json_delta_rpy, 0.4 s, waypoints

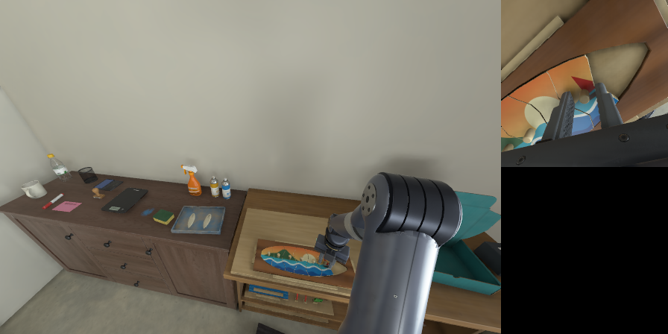R 457 -60 43, 0 0 -100, -36 -93 0, 29. Base. Camera 29 170 732, 84 16 -52, 19 -98 0

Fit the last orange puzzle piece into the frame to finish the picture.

{"arm": {"position": {"x": 0.3, "y": -0.3, "z": 15.4}}, "base": {"forward": -0.1, "left": 0.0, "turn_left": 0.0}}
